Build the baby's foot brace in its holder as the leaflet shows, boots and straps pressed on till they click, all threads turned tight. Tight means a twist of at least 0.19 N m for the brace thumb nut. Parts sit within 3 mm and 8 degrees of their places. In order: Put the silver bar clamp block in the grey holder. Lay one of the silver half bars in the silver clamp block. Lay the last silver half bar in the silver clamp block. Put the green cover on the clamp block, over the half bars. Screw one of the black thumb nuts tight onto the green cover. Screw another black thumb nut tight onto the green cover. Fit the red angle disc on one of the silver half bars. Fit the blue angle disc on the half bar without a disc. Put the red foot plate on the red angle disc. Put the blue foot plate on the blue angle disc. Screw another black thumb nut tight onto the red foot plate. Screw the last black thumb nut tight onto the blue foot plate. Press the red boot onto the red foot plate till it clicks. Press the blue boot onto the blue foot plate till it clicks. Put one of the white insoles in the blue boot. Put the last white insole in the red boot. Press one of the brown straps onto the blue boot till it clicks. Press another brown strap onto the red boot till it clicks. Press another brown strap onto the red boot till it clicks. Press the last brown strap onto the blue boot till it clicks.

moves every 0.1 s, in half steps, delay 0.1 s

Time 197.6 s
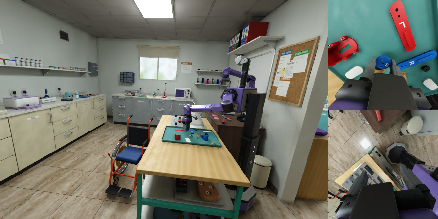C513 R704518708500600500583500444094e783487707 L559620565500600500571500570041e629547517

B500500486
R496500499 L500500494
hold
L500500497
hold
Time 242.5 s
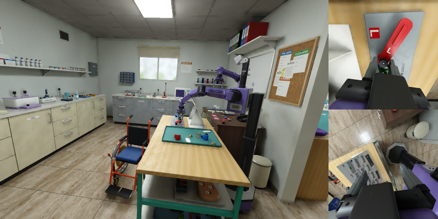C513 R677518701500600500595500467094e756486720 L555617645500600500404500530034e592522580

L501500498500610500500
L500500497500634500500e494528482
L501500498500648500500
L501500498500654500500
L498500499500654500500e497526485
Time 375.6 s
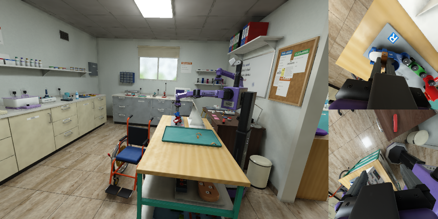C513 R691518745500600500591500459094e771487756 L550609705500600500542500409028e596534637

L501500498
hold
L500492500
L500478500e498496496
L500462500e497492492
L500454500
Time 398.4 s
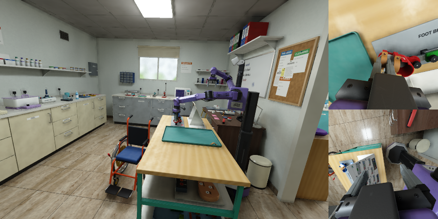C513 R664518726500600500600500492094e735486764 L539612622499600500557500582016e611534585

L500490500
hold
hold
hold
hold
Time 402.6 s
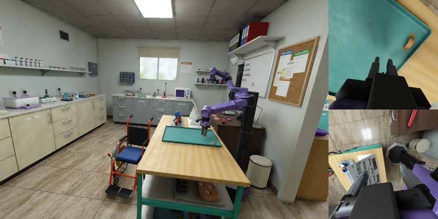C513 R664518726500600500600500492094e735486764 L596616528500600500519500402024e672533523

L595516423500522500500
L571512442498516499500
L541506467
hold
hold
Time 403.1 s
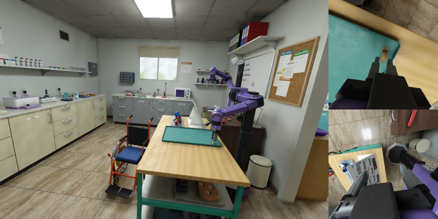C513 R664518726500600500600500492094e735486764 L611619515500600500506500400024e689533522

hold
L501500498
hold
L500510500500500500505
L500526503
L500544503
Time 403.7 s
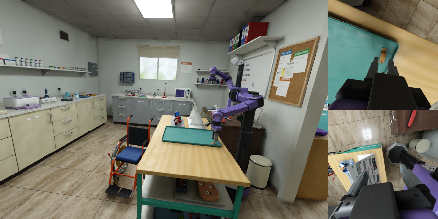C513 R664518726500600500600500492094e735486764 L612620514500600500506500400029e689534522

L499554502
L500548500
L500530500
hold
hold
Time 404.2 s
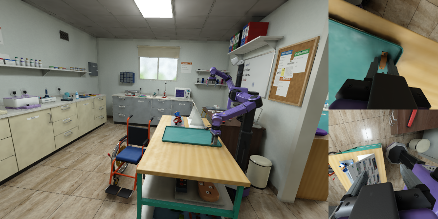C513 R663518726500600500600500492094e735486764 L612628514500600500506500400029e686535522

hold
L500500500500500500472
hold
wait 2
L500498500
L500482500
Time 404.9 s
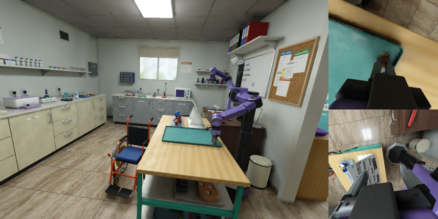C513 R664518726500600500600500492094e735486764 L612628515500600500506500400016e686535522

L500460500
L500428500
L502404501
L502386501
L500382500501500498500
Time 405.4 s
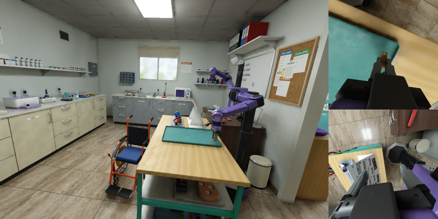C513 R664518726500600500600500492094e735486764 L612615515500600500506500400016e691532522

L500398500
L500422500
L500452500
hold
hold
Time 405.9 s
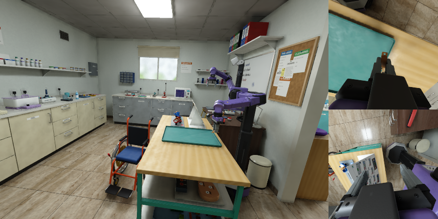C513 R664518726500600500600500492094e735486764 L612600515500600500506500400016e693528522

hold
hold
B500500499
B500500491
B499500477
R502500501 L499500502 B499500460
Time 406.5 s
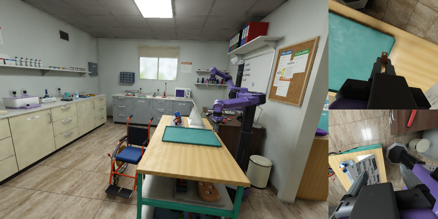C513 R665518727500600500600500491094e736486764 L610600516500600500505500400016e693528523

L499498504 B499500446
B499500435
R502500504 L499498504 B498500428
B498500426
L499500502 B499500429
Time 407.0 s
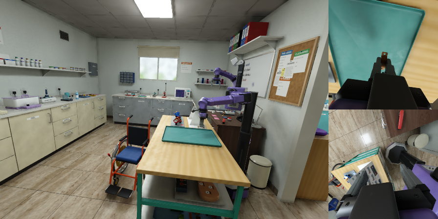C513 R685518738500600500595500470094e760487759 L586600544501600500483500401016e670528531

L500500500 B499500436
B499500446
B499500459
L501500498 B500500476
R498500499 L501500496 B500500491
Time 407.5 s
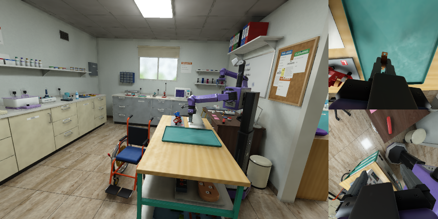C513 R705518743500600500588500452094e784487749 L569600573501600500464500407016e648528545

R497500497 L502500494 B500500499
B500500498
B500500496
L500500500 B500500494
B500500493
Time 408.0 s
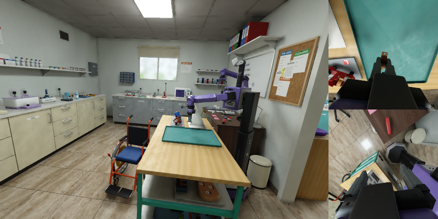C513 R706518743500600500587500450094e787486747 L568600575500600500463500407016e646528547

B500500491
B499500489
L500500500 B499500488
B500500487
B500500486
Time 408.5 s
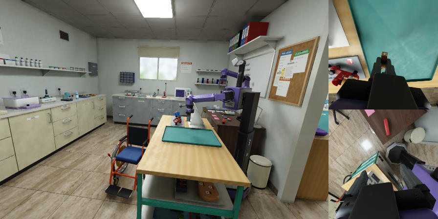C513 R710518744500600500585500447094e791486745 L566600580500600500459500409016e642528550

B500500485
B500500484
B500500483
B499500482
B499500482
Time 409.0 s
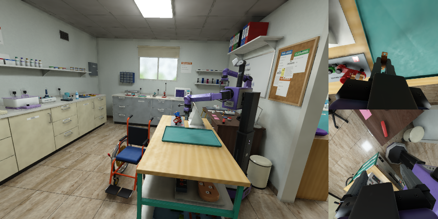C513 R716518745500600500582500443094e796486742 L563600589500600500454500411016e638528554

B500500482
B500500482
B500500481
B499500481
B499500482
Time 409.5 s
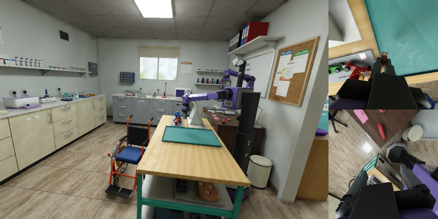C513 R722518745500600500578500437094e802486737 L560600600500600500449500414016e633528559

B499500482
B500500482
B500500483
B500500484
B500500485
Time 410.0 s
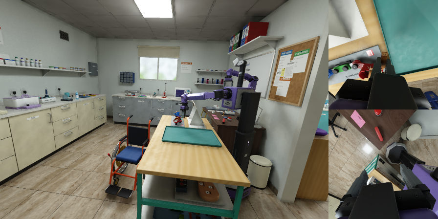C513 R729518745500600500574500433094e808486731 L558600610500600500443500418016e628528565

B500500485
B499500487
B499500488
B500500489
B500500490
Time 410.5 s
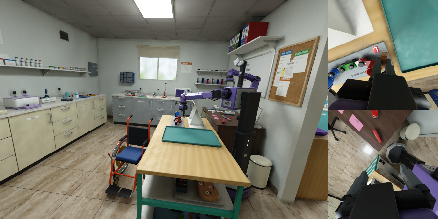C513 R734518744500600500571500429094e813486727 L557600618500600500439500420016e624528570

B500500492
B500500494
B500500495
hold
hold
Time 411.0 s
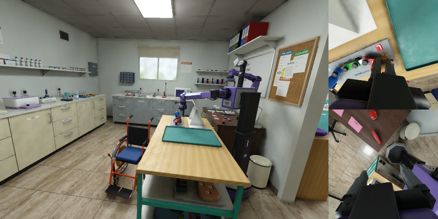C513 R737518744500600500569500427094e815486724 L556600622500600500437500422016e622528573

hold
hold
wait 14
L485500514500498500500
L470500529500496500500
L440500557500494500500
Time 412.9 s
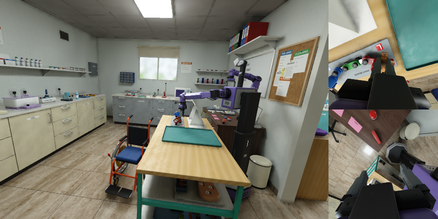C513 R737518744500600500569500427094e815486724 L555600623500600500438500422016e622528573

L418500577500490500500
L401498597499486502500
L396498611500484503500
L400498622500478503500
L409498630500474503500
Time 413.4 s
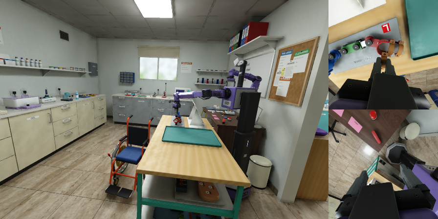C513 R737518744500600500569500427094e815487724 L539600639501600500444501417016e606530588

L425498639500466503500
L444500647500460503500
L470500654500450503500
L495500656500444503500
L523498654500438503500
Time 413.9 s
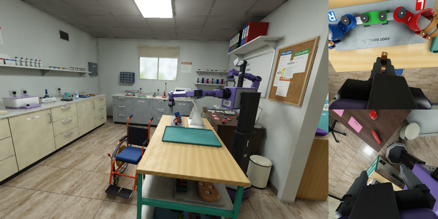C513 R737518744500600500569500427094e815487724 L526600667501600500467500406016e593532614

L544498651500434503500
L562498646502430501500
L573500639500430500500
L581502630500432500500e501502564
L581506620500436500500e502504559
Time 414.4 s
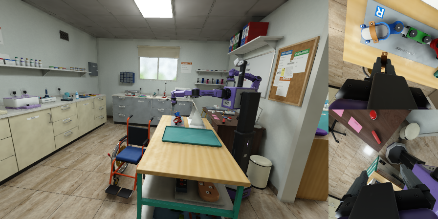C513 R737518744500600500569500427094e815486724 L536600696500600500512500401016e590532632

L570512597500448500500
L553514570501462498500
L531512540501476498500
hold
hold
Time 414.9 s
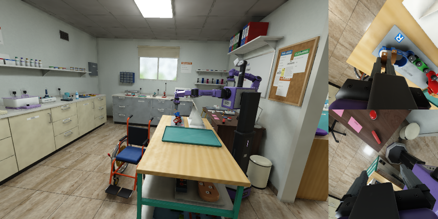C513 R737518744500600500569500427094e815487724 L547602712500600500541500409016e591533641

hold
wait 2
L498504499
L497508497
L497518497
L498526499
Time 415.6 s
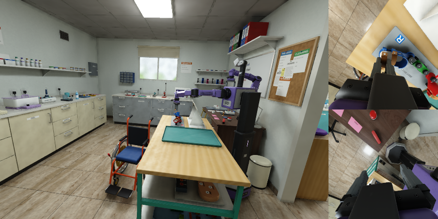C513 R737518744500600500569500427094e815487724 L547603712500600500542500409016e591533642

L500532500
L500536500
L502536501
L500534500
L500524500
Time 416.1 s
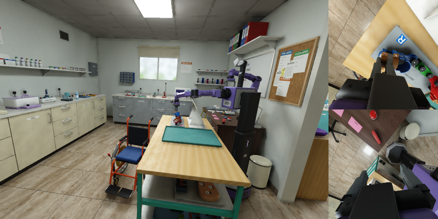C513 R737518744500600500569500427094e815487724 L547609712500600500542500409016e591535643

hold
hold
hold
hold
L500510500500500500500
L500518500
